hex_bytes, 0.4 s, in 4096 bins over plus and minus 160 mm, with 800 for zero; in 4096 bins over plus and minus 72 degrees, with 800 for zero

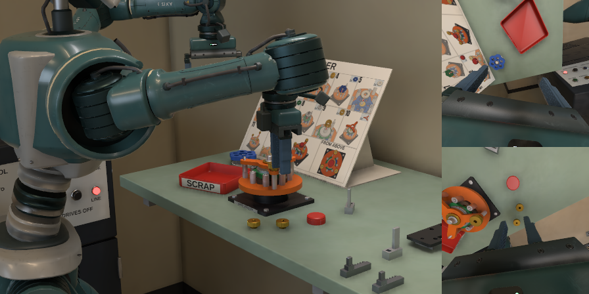R 106 424 1414, 0 100 1, 28 1 -96, 35. L -28 330 1807, 0 100 0, -99 0 -11, 110. Base. Camera 554, -1 26 97, 100 4 0

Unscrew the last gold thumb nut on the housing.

8505307A27F780ACCCADB800800800800800800000800800800
